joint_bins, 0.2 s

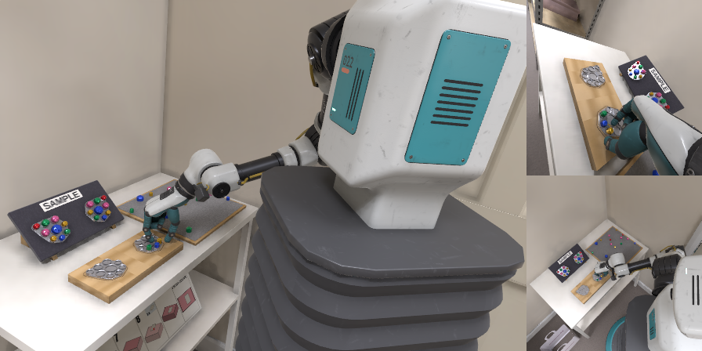R joints -32 37 111 20 -40 19, 300 -380 40, 0 0 -100, 100 0 0, 11, tips 15 28 124, 15 66 126, 6 43 71, -10 40 64, -22 39 59. Torso joints 454. Base. Camera 316 467 591, -27 -88 -38, -96 23 15

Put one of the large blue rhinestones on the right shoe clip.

126 132 132 127 127 133 47 128 124 128 128 131 128 128 128 129 128 128 129 128 128 128 128 128 128 128
